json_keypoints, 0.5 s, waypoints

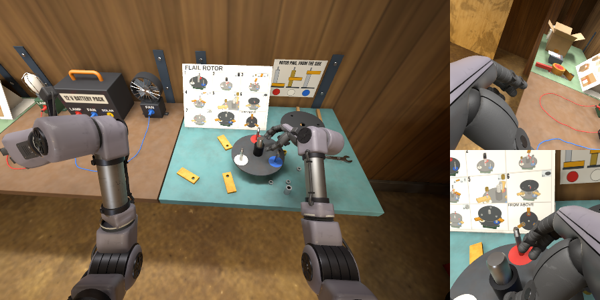R 749 -132 137, 6 68 -73, 100 -9 0, 52, tips 15 13 124, 24 80 126, 5 81 126, -11 40 66, -27 38 59. L 538 459 345, 71 41 -57, 50 -87 0, 96, tips 15 12 123, 26 -105 124, 5 -106 125, -16 -106 122, -40 -102 103. Base. Head 4 49. Camera 238 5 671, 65 4 -76, 6 -100 0
{"right": {"points": [742.3, -213.2, 224.9, 713.4, -128.6, 137.1, 785.4, -135.1, 136.9], "thumb": [15.2, 13.2, 124.5], "index": [23.5, 80.2, 125.6], "middle": [5.0, 80.7, 125.5], "ring": [-11.3, 40.0, 65.8], "little": [-27.1, 37.7, 59.0]}, "left": {"points": [452.7, 409.8, 413.2, 567.0, 408.6, 344.5, 509.0, 509.1, 344.5], "thumb": [15.0, 12.0, 123.1], "index": [25.9, -105.4, 124.4], "middle": [5.0, -106.2, 125.3], "ring": [-16.1, -106.4, 121.7], "little": [-39.7, -102.0, 103.2]}, "base": [0.0, 0.0, 0.000], "head": [0.063, 0.858]}

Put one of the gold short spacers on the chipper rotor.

{"right": {"points": [743.1, -213.9, 225.9, 711.2, -129.0, 138.2, 788.5, -135.9, 137.9], "thumb": [15.2, 3.2, 125.5], "index": [24.5, 92.2, 126.6], "middle": [5.0, 62.7, 113.5], "ring": [-11.3, 39.9, 65.7], "little": [-27.3, 37.6, 59.1]}, "left": {"points": [452.7, 409.9, 413.3, 566.9, 408.9, 344.6, 509.0, 509.4, 344.6], "thumb": [15.0, 11.9, 123.1]}}
